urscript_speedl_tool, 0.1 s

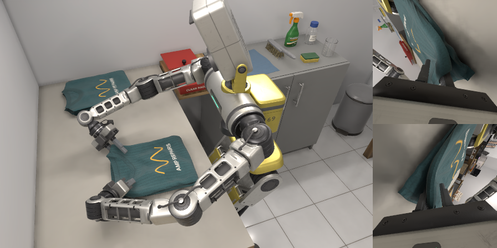R -276 921 818, 71 54 -45, 67 -71 21, 25. L -222 921 661, 31 52 80, -67 71 -21, 24. Base. Camera 1748, -1 68 73, 100 1 0

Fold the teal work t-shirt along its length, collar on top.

speedl(in_tool([-0.004, 0.009, -0.002, 0.05, 0.02, -0.04]), a=5) # right
rq_move(198) # right
speedl(in_tool([0.000, 0.000, 0.000, 0.00, 0.00, 0.00]), a=5) # left
rq_move(199) # left
set_base([0.000, 0.000, 0.00])
